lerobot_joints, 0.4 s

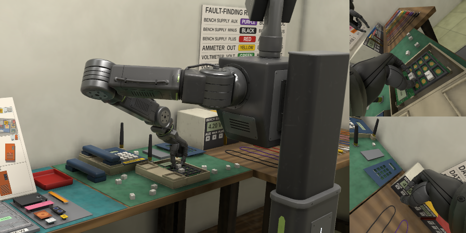R joints 111 85 -114 136 62 -60 48, 429 -280 168, 1 0 -100, 98 18 1, 8, tips 13 25 104, 13 55 105, 5 36 62, -8 34 55, -18 32 50. L joints 94 42 -123 125 78 -27 -6, 352 46 40, 0 0 -100, -2 100 0, 11, tips 13 -22 105, 13 -57 106, 5 -36 58, -8 -35 52, -18 -34 46. Torso joints 694. Base. Camera -717 1120 526, 70 -68 -21, -69 -72 5
{"right_j1.pos": 111.4, "right_j2.pos": 85.1, "right_j3.pos": -113.9, "right_j4.pos": 135.8, "right_j5.pos": 62.1, "right_j6.pos": -59.7, "right_j7.pos": 48.3, "right_grip.pos": 10, "right_thumb_x.pos": 12.9, "right_thumb_y.pos": 24.6, "right_thumb_z.pos": 104.2, "right_index_x.pos": 12.9, "right_index_y.pos": 54.8, "right_index_z.pos": 105.5, "right_middle_x.pos": 5.2, "right_middle_y.pos": 36.2, "right_middle_z.pos": 61.8, "right_ring_x.pos": -8.0, "right_ring_y.pos": 34.1, "right_ring_z.pos": 55.0, "right_little_x.pos": -18.0, "right_little_y.pos": 32.3, "right_little_z.pos": 49.6, "left_j1.pos": 94.2, "left_j2.pos": 42.2, "left_j3.pos": -123.2, "left_j4.pos": 125.2, "left_j5.pos": 77.7, "left_j6.pos": -26.8, "left_j7.pos": -6.1, "left_grip.pos": 14, "left_thumb_x.pos": 12.5, "left_thumb_y.pos": -22.4, "left_thumb_z.pos": 105.1, "left_index_x.pos": 13.0, "left_index_y.pos": -57.0, "left_index_z.pos": 105.7, "left_middle_x.pos": 5.4, "left_middle_y.pos": -36.0, "left_middle_z.pos": 58.3, "left_ring_x.pos": -8.2, "left_ring_y.pos": -34.7, "left_ring_z.pos": 51.8, "left_little_x.pos": -18.3, "left_little_y.pos": -33.8, "left_little_z.pos": 46.1, "t1.pos": 694.3, "forward.pos": 0.0, "left.pos": 0.0, "turn_left.pos": 0.0}

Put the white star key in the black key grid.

{"right_j1.pos": 111.4, "right_j2.pos": 85.1, "right_j3.pos": -113.9, "right_j4.pos": 135.8, "right_j5.pos": 62.1, "right_j6.pos": -59.7, "right_j7.pos": 48.3, "right_grip.pos": 10, "right_thumb_x.pos": 13.0, "right_thumb_y.pos": 24.4, "right_thumb_z.pos": 104.2, "right_index_x.pos": 12.8, "right_index_y.pos": 54.6, "right_index_z.pos": 105.4, "right_middle_x.pos": 5.1, "right_middle_y.pos": 36.3, "right_middle_z.pos": 62.0, "right_ring_x.pos": -8.0, "right_ring_y.pos": 34.1, "right_ring_z.pos": 55.1, "right_little_x.pos": -17.6, "right_little_y.pos": 32.3, "right_little_z.pos": 48.9, "left_j1.pos": 96.1, "left_j2.pos": 45.1, "left_j3.pos": -123.4, "left_j4.pos": 127.6, "left_j5.pos": 79.6, "left_j6.pos": -27.4, "left_j7.pos": -7.1, "left_grip.pos": 15, "left_thumb_x.pos": 12.7, "left_thumb_y.pos": -22.4, "left_thumb_z.pos": 105.1, "left_index_x.pos": 13.0, "left_index_y.pos": -57.3, "left_index_z.pos": 105.7, "left_middle_x.pos": 5.4, "left_middle_y.pos": -35.5, "left_middle_z.pos": 60.7, "left_ring_x.pos": -8.2, "left_ring_y.pos": -34.7, "left_ring_z.pos": 53.5, "left_little_x.pos": -18.4, "left_little_y.pos": -33.8, "left_little_z.pos": 47.3, "t1.pos": 694.3, "forward.pos": 0.1, "left.pos": -0.1, "turn_left.pos": 0.0}
